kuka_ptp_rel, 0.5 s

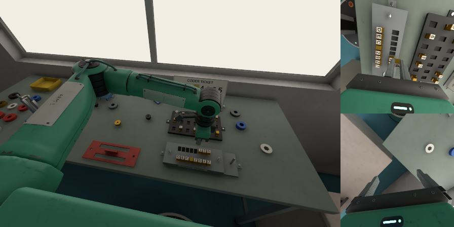R joints 99 91 -83 110 -85 106 -124, 428 -548 231, 0 0 -100, 58 81 -1, 110. L joints 91 13 -96 107 88 -84 4, 461 -53 89, 1 0 -100, 100 -1 1, 15. Torso joints 625. Base. Camera 134 11 567, 69 12 -72, 17 -99 0

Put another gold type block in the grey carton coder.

R: PTP_REL {A1 -0.17, A2 0.11, A3 -0.17, A4 0.13, A5 -0.11, A6 -0.33, A7 -0.01}
L: PTP_REL {A1 -2.14, A2 0.39, A3 -2.91, A4 2.12, A5 -3.39, A6 2.41, A7 2.18}
L: GRIP(9.1)
SET_torso({t1 2.4})
